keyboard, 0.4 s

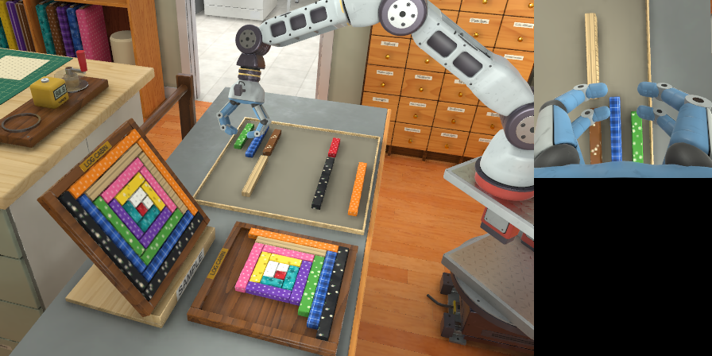R -56 686 1164, -12 90 -42, -96 0 27, 37, tips 18 -26 131, 18 26 131, -18 27 131, -18 -26 131. Base. Camera 758, 1 58 82, 100 -2 0

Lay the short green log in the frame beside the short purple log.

> a5 f12 w69 i1 q1 x1
